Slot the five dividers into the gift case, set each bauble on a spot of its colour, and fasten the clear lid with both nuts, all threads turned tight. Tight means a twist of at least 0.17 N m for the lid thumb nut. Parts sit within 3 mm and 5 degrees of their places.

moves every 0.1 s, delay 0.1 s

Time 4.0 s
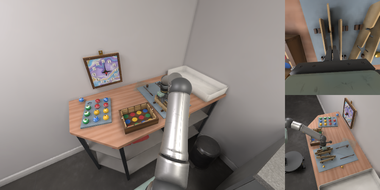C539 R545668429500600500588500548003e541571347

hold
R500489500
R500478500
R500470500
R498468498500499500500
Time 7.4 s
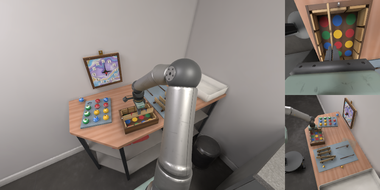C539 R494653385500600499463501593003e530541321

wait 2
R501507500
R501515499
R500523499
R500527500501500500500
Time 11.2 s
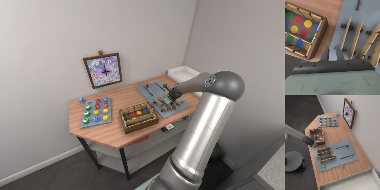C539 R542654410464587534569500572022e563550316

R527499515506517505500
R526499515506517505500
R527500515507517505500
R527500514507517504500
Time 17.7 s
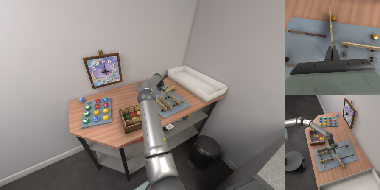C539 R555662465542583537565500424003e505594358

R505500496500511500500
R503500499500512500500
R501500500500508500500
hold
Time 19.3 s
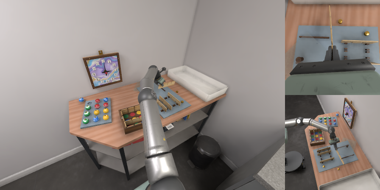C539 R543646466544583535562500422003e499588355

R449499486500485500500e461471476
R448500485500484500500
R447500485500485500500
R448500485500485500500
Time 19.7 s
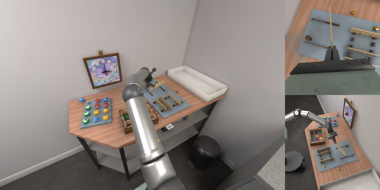C539 R517645459533583545580500441003e484577345

R447500484500484500500
R447500484500484500500
R447500485500485500500
R447500485500485500500
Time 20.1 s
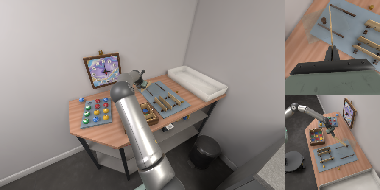C539 R497645453523582552591500459003e477568336

R447500484501485500500
R447500484501484500500
R446500484500484500500
R447499484500485500500
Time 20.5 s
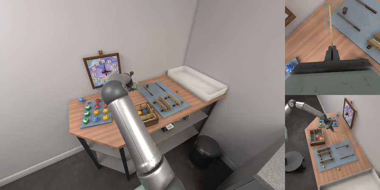C539 R473645446510582557598500482003e473563328

R447500484500485500500
R447500484500484500500
R448500484500484500500
R447500483500484501500
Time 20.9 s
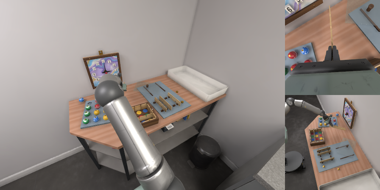C539 R447645438495582557600500509003e470561324

R447500483500485501500
R447499483501485500500
R446500483501484500500
R447500483500484501500
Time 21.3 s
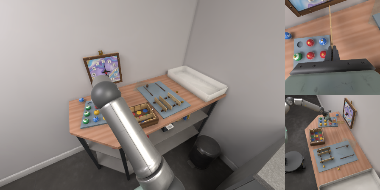C539 R423645430482581555595500532003e468561322

R448500483500484501500e492508500
R447500483500484500500
R447500482500485500500
R450502483501485501500
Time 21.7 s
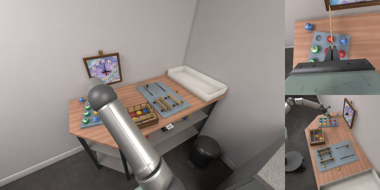C539 R399645423469582549584500554003e464566323

R452505483501485501500
R463510488500489500500
R477514493500494500500
R490514496500497501500
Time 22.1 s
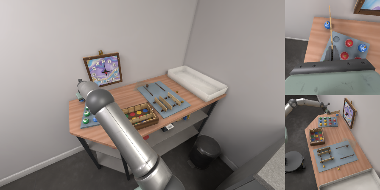C539 R383649418461581543574500567003e460573325

R497511498
R500506500
hold
hold
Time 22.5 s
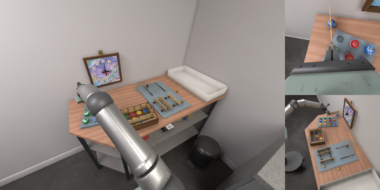C539 R382652417460581543574501568003e459574326

hold
R501502501
R501505501
R500505500
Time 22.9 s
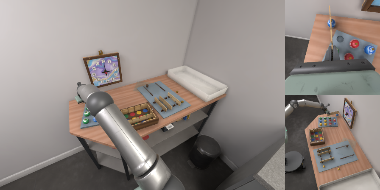C539 R382653417460580543574500568003e459574326

R500502499
R503500496499500499500
R506500493
R508501491
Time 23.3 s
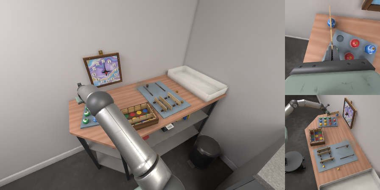C539 R384653415460581543574500568003e460572325

R507501492
R506502493
R505502494
R505502495
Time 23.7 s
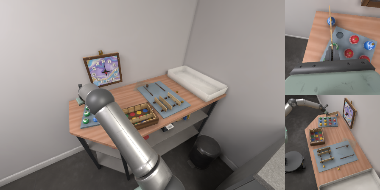C539 R387654412460580543574500568003e462568323

R504500497
R502500498
R501501499
hold
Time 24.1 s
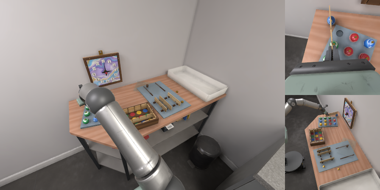C539 R387654412460581543574500568003e462567323

hold
R500495500
R502489500499499499500
R510488500500497500500
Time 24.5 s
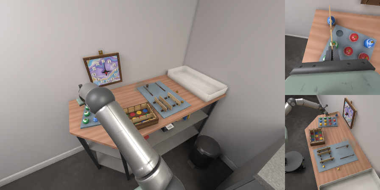C539 R388651411460581542573500569003e463566323

R520492500501494501500
R533495499501490501500
R542497498501487501500
R548497498501486501500
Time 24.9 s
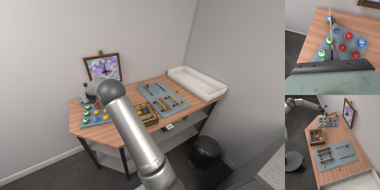C539 R401649411454580538563500578003e479558328

R549498498500485501500
R549499497500485502500
R550500497501485502500
R550500497501485502500
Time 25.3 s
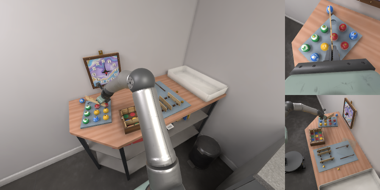C539 R426649409444578526542499591003e506554336

R550500497500485502500
R550500498500485502500
R550500497500485502500
R550500497500485502500
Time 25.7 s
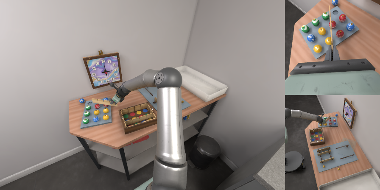C539 R445648408437577515523500597003e530557339

R550501497500485501500
R550500497500485501500
R550500497499485502500
R551500497499485502500
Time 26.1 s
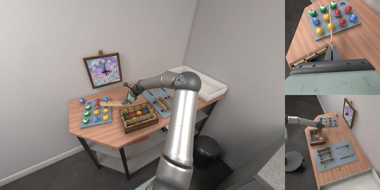C539 R470648406434575498497500600003e547561338

R551500497499485502500e526511498
R551501496500485502500
R550501497500486501500
R548502497499487501500
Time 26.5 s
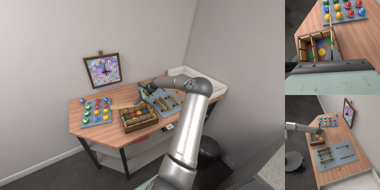C539 R490649405434573485477500597003e558567337

R542503497499488501500
R530506498499491501500
R517507499500494501500
R507508500
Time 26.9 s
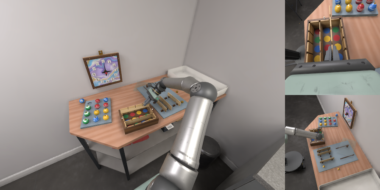C539 R504651404435572475464500593003e563572338

R502508500
R500506500
hold
hold
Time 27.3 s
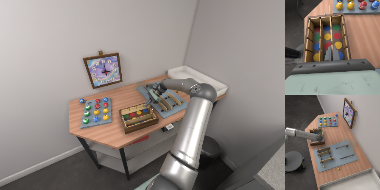C539 R504653404435572475463500593003e563574339

hold
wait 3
R500507500
R500515500499500501500
R500523500
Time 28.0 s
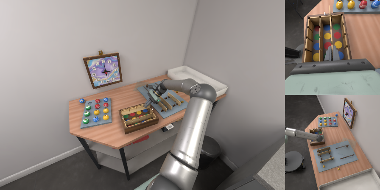C539 R504658404435571474463500593003e564576340

R501527500
R500525500
R500520500
R500510500
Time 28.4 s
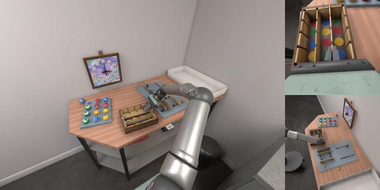C539 R504667404435571474463501593003e565582343

R500503500
hold
hold
R500500500500500500519
hold
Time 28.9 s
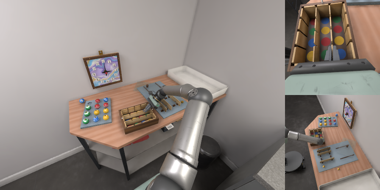C539 R504667404435571474463500593005e565582343

hold
hold
R500494500
R500484500
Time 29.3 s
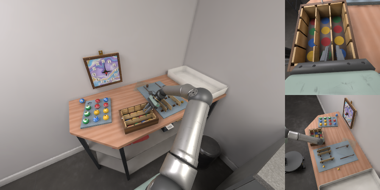C539 R505666404435571474463500593022e565581343

R502476502501502500500
R506473504501504499500
R513476509501508497500
R521483515501513494500
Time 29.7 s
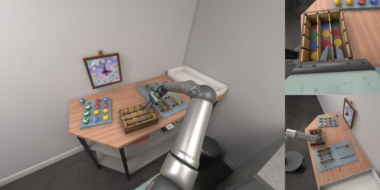C539 R509655407435574481472500596022e565574339

R526489518501516493500
R527494519501517493500
R528497519501517492500
R528499519501517492500
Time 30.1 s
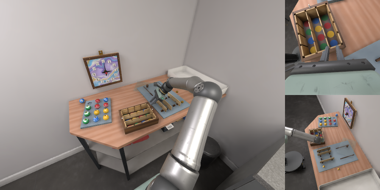C539 R519653414441580496495501600022e564568335

R528500518500517492500
R529501518499517492500
R528501518499517493500
R528501517499517493500
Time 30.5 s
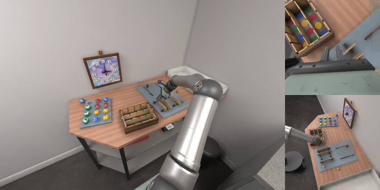C539 R532653422451587510521501598022e562565334

R529501517498517492500
R528501517498517492500
R528501517497517493500
R529501517497517493500
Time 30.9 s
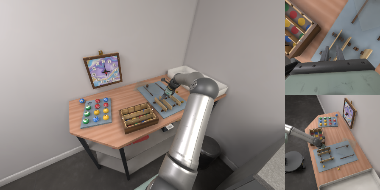C539 R546653431467593518549501587022e558565336

R529501517496517493500
R528501516496517493500
R529501515495517494500
R529501515495517495500
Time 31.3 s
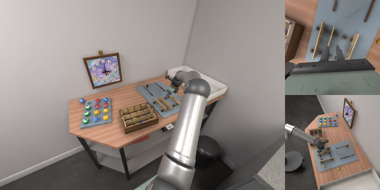C539 R559653438480596518570501572022e554569341

R529502516495517494500
R528503515494517494500
R525505513495516496500
R520508511496513497500
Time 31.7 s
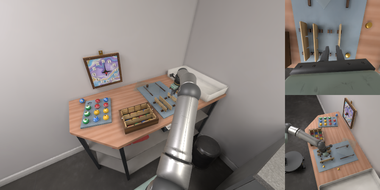C539 R570655443490599514584501554022e552581349

R513509507497508498500
R505511503
R502508500
hold
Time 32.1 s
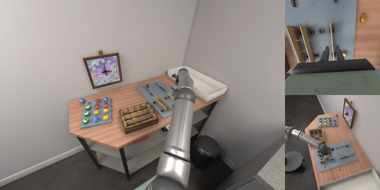C539 R573659445493599512588501548022e552588352

R500501500
hold
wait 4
R499510501
R499519502
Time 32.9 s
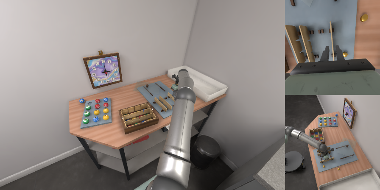C539 R573659445493599512588500548022e552589352

R500522501
R500517500
R500510500
hold
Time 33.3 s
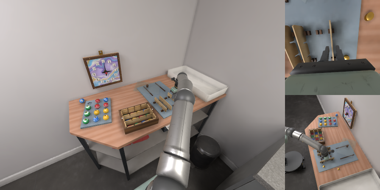C539 R573668445493599512588500548022e552592353

hold
R500500500500500500478
R500500500
hold
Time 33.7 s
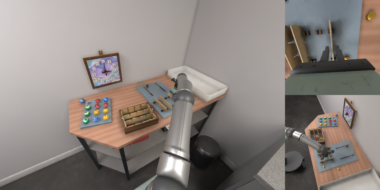C539 R573668445493599512588500548003e552592353

hold
hold
hold
R500489500
R499478499
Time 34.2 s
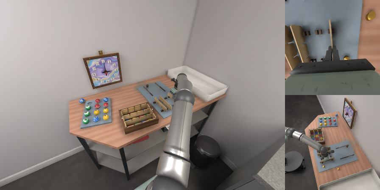C539 R573668445493599512588501548002e552592353

R495469496
R489465492
R479467485500501500500
R469475478500502500500
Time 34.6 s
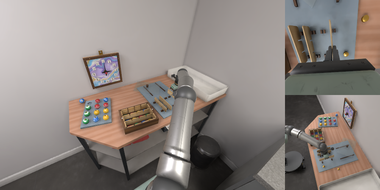C539 R568652442493599513588500547002e549578348

R462485473499502500500
R459493471499502500500
R458498470500502500500
R457499469500502500500
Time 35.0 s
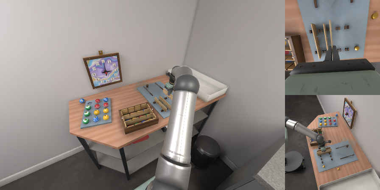C539 R553648431494599513589500545002e541559338

R457500469499503500500
R457500469
R457500469500502501500
R457500470500503501500
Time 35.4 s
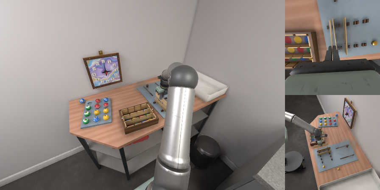C539 R534648417494599513591500542002e532547328

R457500470
R458500470499502500500
R460501471
R463503474500502500500
